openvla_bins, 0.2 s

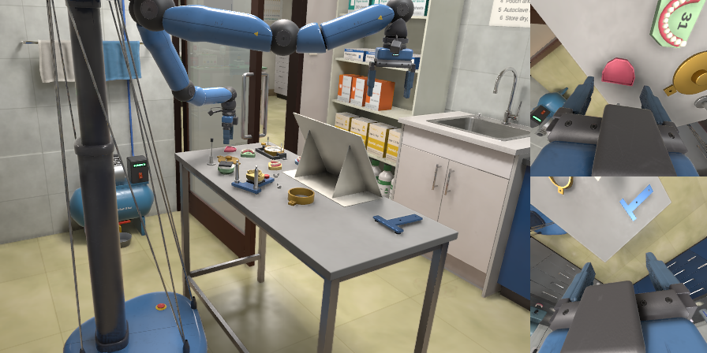R 354 -241 1281, -4 94 34, 100 5 -3, 94. L -183 -186 2221, -4 94 34, -12 33 -94, 85. Base. Camera 648, 4 -94 -34

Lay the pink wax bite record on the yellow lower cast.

128 128 128 128 128 128 255 128 131 129 128 127 128 231 128 128 128
